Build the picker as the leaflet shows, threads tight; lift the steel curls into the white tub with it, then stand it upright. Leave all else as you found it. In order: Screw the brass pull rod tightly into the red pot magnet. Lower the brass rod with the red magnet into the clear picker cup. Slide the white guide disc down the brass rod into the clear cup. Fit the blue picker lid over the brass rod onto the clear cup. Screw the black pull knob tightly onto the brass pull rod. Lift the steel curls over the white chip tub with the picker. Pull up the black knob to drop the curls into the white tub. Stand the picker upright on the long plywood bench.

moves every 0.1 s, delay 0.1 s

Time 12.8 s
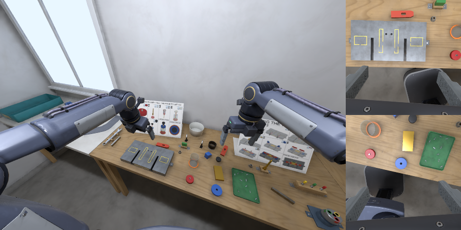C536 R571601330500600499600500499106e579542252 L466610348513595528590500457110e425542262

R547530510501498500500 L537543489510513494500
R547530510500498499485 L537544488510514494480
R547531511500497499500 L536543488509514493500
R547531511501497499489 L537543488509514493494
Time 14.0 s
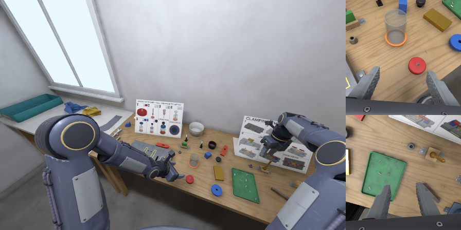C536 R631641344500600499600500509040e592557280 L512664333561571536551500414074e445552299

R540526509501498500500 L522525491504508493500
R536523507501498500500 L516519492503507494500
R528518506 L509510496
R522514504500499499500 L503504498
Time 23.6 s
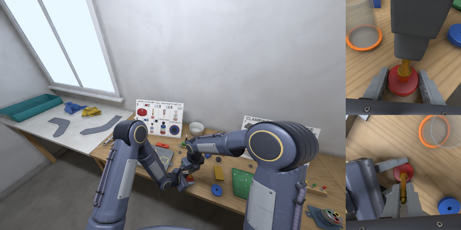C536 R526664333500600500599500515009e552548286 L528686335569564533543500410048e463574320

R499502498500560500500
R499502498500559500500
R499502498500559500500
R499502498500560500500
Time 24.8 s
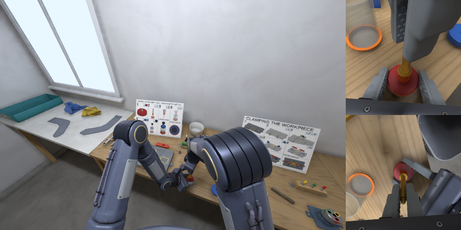C536 R526664333500600500429500429009e523549278 L528686334569564533543500410048e463574320

R499502498500557500500e464514495
R499502499500537500500
hold
hold
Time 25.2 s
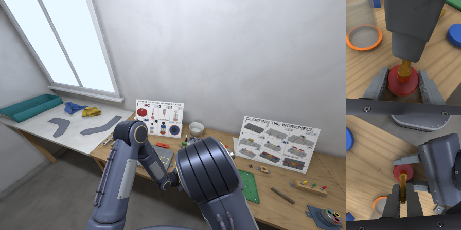C536 R526664333500600500401500485009e513553276 L528686334569564533543500410048e463574320

hold
R500499499
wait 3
R500499499500500500510
hold
hold
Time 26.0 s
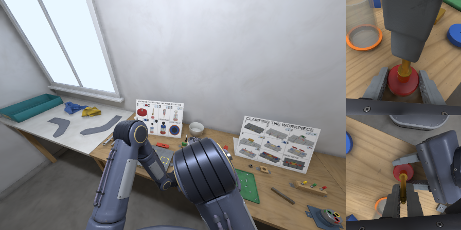C536 R526664333500600500401500486013e513553276 L528686334569564533543500410048e463574320

hold
R500500499500491500500
R500502499500469500500
R500502499500450500500
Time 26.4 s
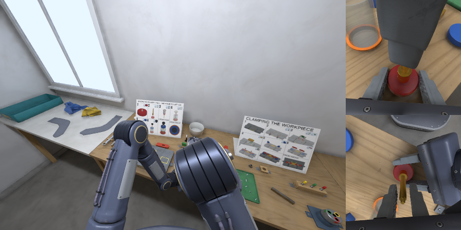C536 R526665333500600500405500467019e516552277 L528686334569564533543500410048e464574320

R500501498499442500500
R500499499500440500500
R500499499500440500500
R500499499500440500500
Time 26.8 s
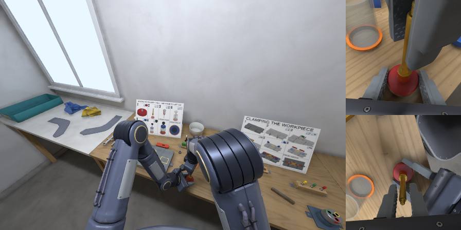C536 R526665333501600500462500408019e527549280 L528686334569565533543500410048e463574320

R500499499499440500500
R500499499500440501500
R500499499500441501500
R500499499500440500500
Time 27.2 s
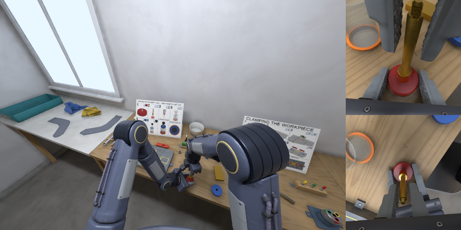C536 R526665333500600500545500411019e538547283 L528686334569565533543500410048e463574320

R500499499500440500500
R499500499500440500500
R500499499500440500500
R500499499500439500500
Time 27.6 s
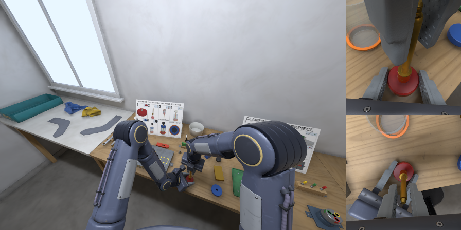C536 R525665333500600500597500477019e548548285 L528686334569564533543500410048e463574320

R500499499500441500500
R500500499500440500500
R500500499500440500500
R500499499500439500500
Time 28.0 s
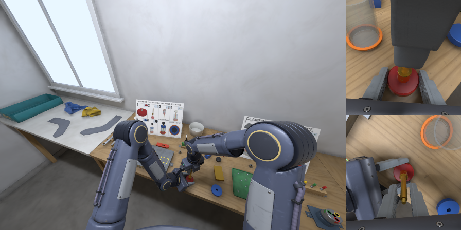C536 R526665333500600500582500558019e556549288 L528686334569564533543500410048e463574320

R500499499500439500500
R500499499500440500500
R500499499500440500500
R499499499500440500500
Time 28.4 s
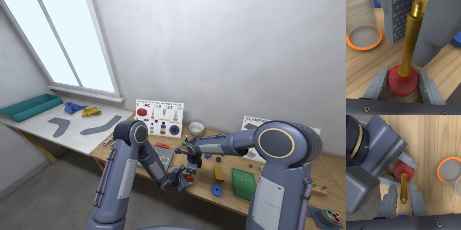C536 R526664333500600500509500600019e564552291 L528686334569564533543500410048e463574320

R500500499500439500500
R500500499500449500481
R500500499500470500500
hold
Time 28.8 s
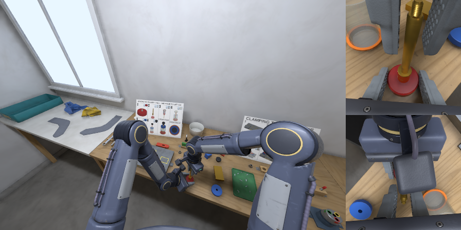C536 R526665333500600499444501583019e569555293 L527686334569564533543500410048e463574320

hold
R499499499500500500500
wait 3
R500499499
R500499499500502500500
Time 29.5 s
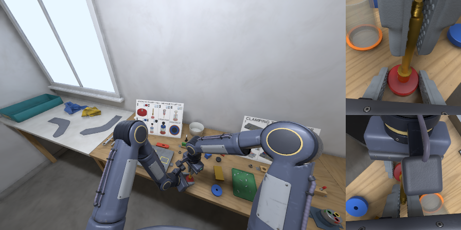C536 R525665333500600499443501582009e569555293 L528686334569564533543500410048e463574320

R500499499500519500500
R500499499500542500500
R500499499500557500500
R499499499500560499500
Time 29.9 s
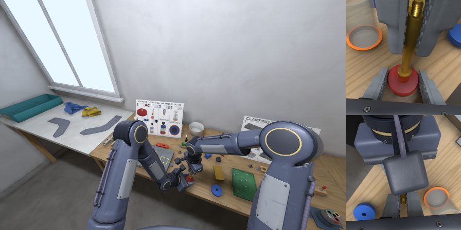C536 R526665333500600499478500598009e565553291 L528686334569564533543500410048e463574320

R500499499500561499500
R500499499500560500500
R500499498500560500500
R500499498500562500500
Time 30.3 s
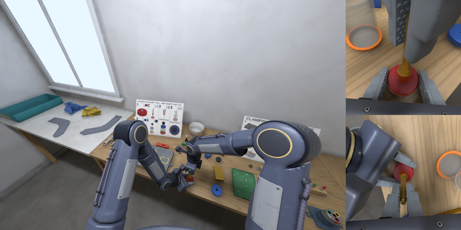C536 R526665333500600500559500580009e558550289 L528686334569565533543500410048e463574320

R499499498500561499500
R499499499500560500500
R500499499500561500500
R500499498500561500500
